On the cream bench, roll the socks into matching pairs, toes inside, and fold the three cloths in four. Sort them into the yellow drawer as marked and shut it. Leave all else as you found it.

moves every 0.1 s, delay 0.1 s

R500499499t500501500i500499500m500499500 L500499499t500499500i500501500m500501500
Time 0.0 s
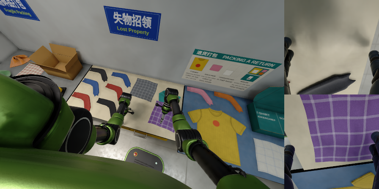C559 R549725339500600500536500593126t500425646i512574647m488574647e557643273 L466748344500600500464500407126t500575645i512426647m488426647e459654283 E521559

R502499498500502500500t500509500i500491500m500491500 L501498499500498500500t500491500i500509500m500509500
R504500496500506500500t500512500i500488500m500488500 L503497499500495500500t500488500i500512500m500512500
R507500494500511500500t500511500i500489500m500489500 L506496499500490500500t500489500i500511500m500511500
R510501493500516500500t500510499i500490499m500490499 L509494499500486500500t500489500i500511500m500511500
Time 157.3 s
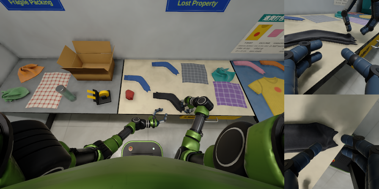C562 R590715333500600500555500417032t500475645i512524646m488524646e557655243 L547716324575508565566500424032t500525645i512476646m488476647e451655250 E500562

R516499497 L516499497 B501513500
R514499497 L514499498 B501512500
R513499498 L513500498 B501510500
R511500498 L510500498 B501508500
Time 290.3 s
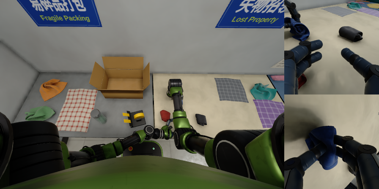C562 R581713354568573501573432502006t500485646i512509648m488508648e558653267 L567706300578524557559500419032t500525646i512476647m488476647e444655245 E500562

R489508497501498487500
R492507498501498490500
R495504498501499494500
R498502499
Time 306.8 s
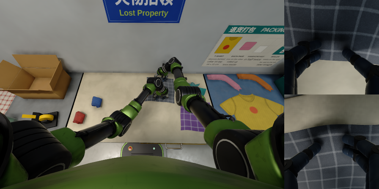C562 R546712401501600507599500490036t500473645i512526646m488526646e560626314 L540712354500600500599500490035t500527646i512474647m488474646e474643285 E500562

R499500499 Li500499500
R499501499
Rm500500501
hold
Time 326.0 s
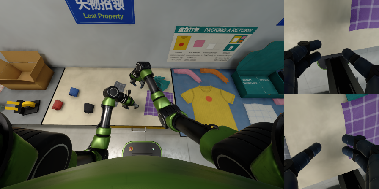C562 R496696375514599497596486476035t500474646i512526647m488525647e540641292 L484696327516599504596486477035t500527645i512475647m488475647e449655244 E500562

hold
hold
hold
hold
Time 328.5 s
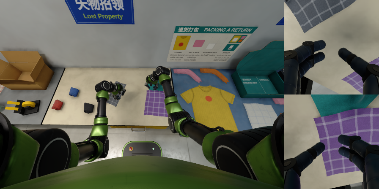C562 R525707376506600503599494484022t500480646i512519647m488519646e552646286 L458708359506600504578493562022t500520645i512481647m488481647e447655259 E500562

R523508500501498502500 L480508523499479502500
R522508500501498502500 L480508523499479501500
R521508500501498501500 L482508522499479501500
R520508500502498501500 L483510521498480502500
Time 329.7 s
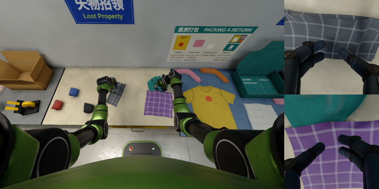C562 R544718377500600507599500490022t500480645i512519647m488519646e559646286 L442722380500600500529500596022t500520645i512481647m488481647e445650278 E500562

hold
hold
L500499499
L500501499
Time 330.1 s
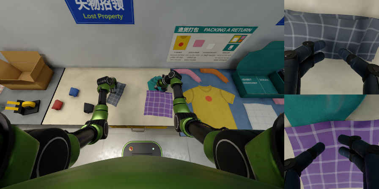C562 R544718377501600507599500490022t500480646i512519647m488519646e559646286 L442722380500600500529500596022t500520645i512481647m488481647e445650278 E500562

R500499499 L500503499
L501507499500501500500
L501511500
L502514501500502500500
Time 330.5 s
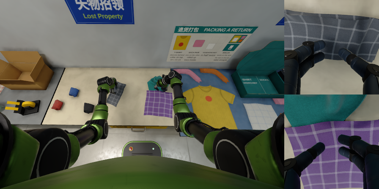C562 R544718377501600507599500490022t500480646i512519647m488519646e559646286 L442723380500600500530500595022t500520645i512481647m488481647e445650278 E500562

L502516501
L502516501500502500500
L502515500500502500500
L502513500501502500500
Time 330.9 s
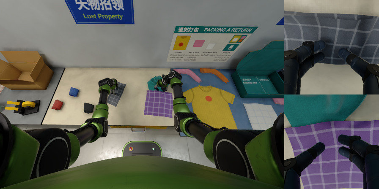C562 R544718377501600507599500490022t500480646i512519647m488519646e559646286 L443729380500600500532500595022t500520645i512481647m488481647e445649281 E500562

L502511500
L501508500
L501504499500501500500
hold
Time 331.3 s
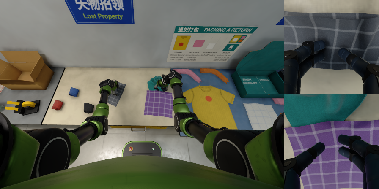C562 R544718377501600507599500490022t500480646i512519647m488519646e559646286 L443733381500600500533500594022t500520645i512481647m488481647e445648283 E500562

L500499499
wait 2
L500500499
L500501499
L500502499
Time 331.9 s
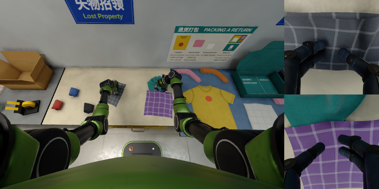C562 R544718377501600507599500490022t500480646i512519647m488519646e559646286 L443734381500600500534500594022t500520645i512481647m488481647e445648283 E500562

L500503499
L500503499
L500504499
hold
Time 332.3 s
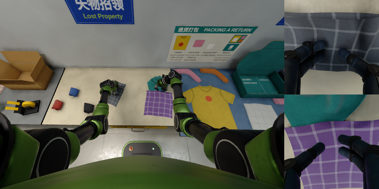C562 R544718377501600507599500490022t500480646i512519647m488519646e559646286 L443734381500600500534500594022t500520645i512481647m488481647e444648284 E500562

hold
hold
Lt500496500i500505500m500505500
hold
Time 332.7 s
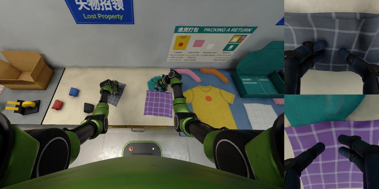C562 R544718378501600507599500490022t500480646i512519647m488519646e559646287 L443734382500600500534500594021t500520645i512481646m488481646e444647285 E500562

L500503497
L500502497t500496500i500504500m500504500
Li500504500m500504500
L500503497t500496500i500504500m500504500
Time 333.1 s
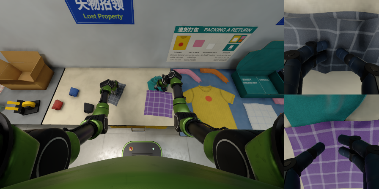C562 R544718377501600507599500490022t500480646i512519647m488519646e559646287 L443734382500600500534500594012t500516645i512487646m488486646e444648284 E500562

Lt500496500i500504500m500505500
Lt500496500i500504500
Lt500496500i500504500m500505500
Lt500496500i500505500m500505500
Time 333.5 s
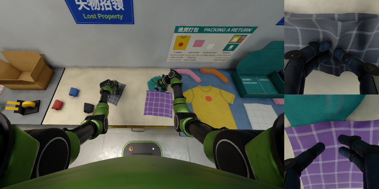C562 R544718377501600507599500490022t500480646i512519647m488519646e559646287 L443734382500600501534500594004t500512645i512491646m488490647e444648284 E500562

Lt500496500m500505500
Lt500496500i500505500m500505500
Lt500496500i500505500m500505500
L500503498t500501500i500506500m500506500
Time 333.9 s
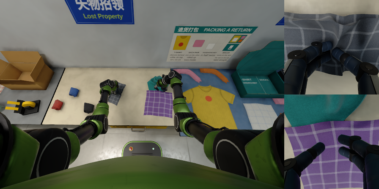C562 R544718378501600507599500490022t500480646i512519647m488519646e559646287 L443734382500600500534500594000t500509646i512494647m488493647e444648284 E500562

Lt500501500i500501500m500506500
L500503498t500494498i500505498m500505498
Lt500488495i500508496m500507496
L501502498t500484493i500511494m500509494
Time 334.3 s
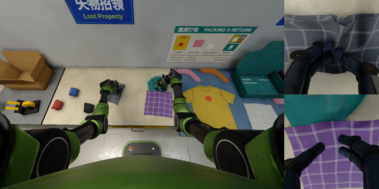C562 R544718378501600507599500490022t500480646i512519647m488519646e559646287 L443734382500600500534500594000t500509646i512495647m488497647e444648284 E500562

hold
L500502497i500511495
L500503497
hold
hold
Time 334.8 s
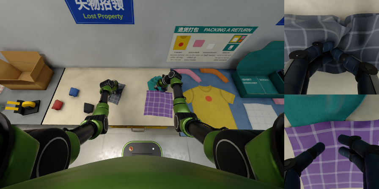C562 R544718377501600507599500490022t500480646i512519647m488519646e559646286 L443734382500600501534500594000t500508645i512495647m488496646e444648284 E500562

hold
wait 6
L500498497
L500492497
L500483498500501500500
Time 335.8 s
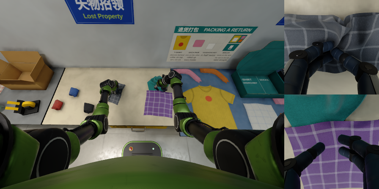C562 R544718377501600507599500490022t500480646i512519647m488519646e559646286 L443734381500600500534500594000t500508645i512495647m488496646e444648284 E500562

L500474499500502500500
L500470498
L499469497499502499500
L497470496499503499500
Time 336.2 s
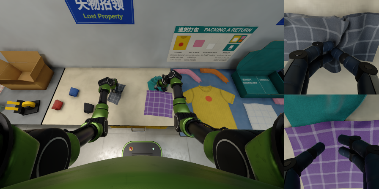C562 R544718377501600507599500490022t500480646i512519647m488519646e559646286 L443726381500600500536500593000t500508645i512495647m488496646e445649281 E500562

L495471494499504500500
L493473490500507501500
L490475487501511501500
L488478484501514501500
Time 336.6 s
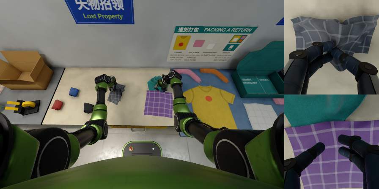C562 R544718377501600507599500490022t500480646i512519647m488519646e559646286 L441716379500600500542500591000t500508645i512495647m488496646e444650277 E500562

L486481481501515501500
L485484480501515501500
L483485479501515502500
L483487478501515502500
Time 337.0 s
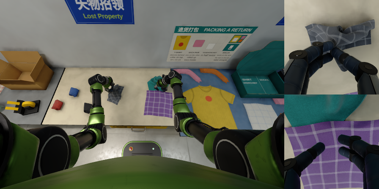C562 R544718377501600507599500490022t500480646i512519647m488519646e559646286 L436709373498600502557499582000t500508645i512495647m488496646e443652272 E500562

L483488478501516502500
L482491477500516501500
L482492477500516501500
L481495476500516502500
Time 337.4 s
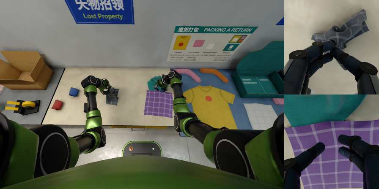C562 R544718377501600507599500490022t500480646i512519647m488519646e559646286 L430705365497600504572500569000t500507645i512495647m488496646e442653268 E500562

L482497476500516502500
L481498476500516502500
L481499476500516502500
L481500476501516502500
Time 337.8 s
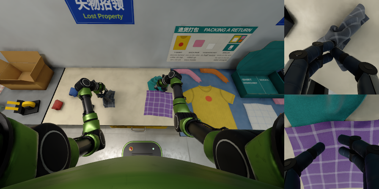C562 R544718377501600507599500490022t500480646i512519647m488519646e559646286 L423704357495600505584501554000t500507645i512495647m488496646e442654264 E500562

L482501476501515502500
L482501476500515502500
L481500476500516502500
L481500476500516502500
